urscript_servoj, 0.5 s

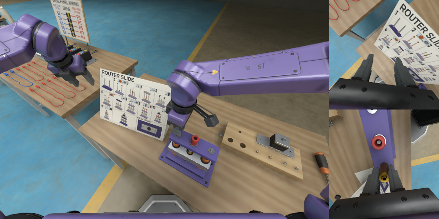R joints 144 26 60 119 109 84 168, 362 -52 248, 0 0 -100, -87 50 0, 24. L joints 148 57 46 101 77 94 16, 545 330 315, 34 6 -94, 18 -98 0, 51. Torso joints 685. Base. Head 0 50. Camera 127 -1 637, 64 0 -77, 0 -100 0
servoj([2.5075, 0.4571, 1.0533, 2.0757, 1.8981, 1.4590, 2.9288]) # right
rq_move(191) # right
servoj([2.5794, 0.9917, 0.8061, 1.7572, 1.3385, 1.6402, 0.2770]) # left
rq_move(118) # left
set_torso([0.685])
set_base([0.000, 0.000, 0.0000])
set_head([-0.0010, 0.8720])

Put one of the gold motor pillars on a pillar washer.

servoj([2.5085, 0.4571, 1.0542, 2.0743, 1.8995, 1.4603, 2.9316]) # right
rq_move(150) # right
servoj([2.5791, 0.9912, 0.8063, 1.7577, 1.3384, 1.6400, 0.2781]) # left
set_base([0.000, 0.000, 0.0004])
